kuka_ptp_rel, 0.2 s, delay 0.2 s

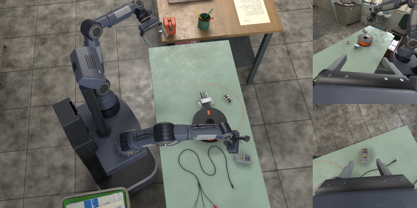R joints 21 22 -5 81 -32 43 28, 538 -519 953, 37 -31 -88, -64 -77 0, 70. L joints 16 15 0 80 42 91 81, 470 210 1119, 10 -88 -47, -99 -14 5, 110. Torso joints 432. Base. Camera -107 -862 2687, 21 41 -89, 87 -50 -3

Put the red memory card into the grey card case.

; hold
